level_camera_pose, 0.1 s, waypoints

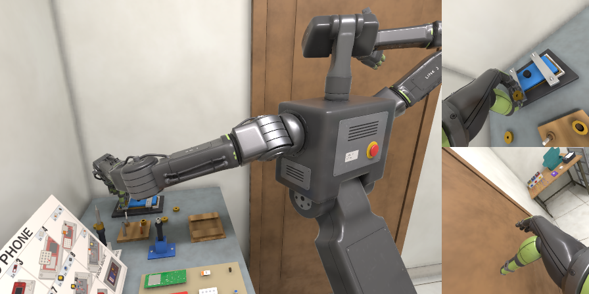R 548 -8 1074, 7 14 99, 97 20 -10, 96, tips 15 -12 123, 21 106 124, 4 106 125, -13 107 122, -28 104 102. L -392 516 900, -1 100 -1, 18 -1 -98, 19, tips 14 -30 124, 24 -65 126, 6 -64 125, -10 -42 56, -22 -41 51. Base. Camera 578, -1 32 95, 100 2 0
R637498518507514599597520490096t500500500i500500500m500500500r500500500l500500500 L402629475499600499518499402019t500500500i500500500m500500500r500500500l500500500 B500500500

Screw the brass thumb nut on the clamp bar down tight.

L402629475499600499491499400005t501492497i499506498m500504499r500498499 B499500500
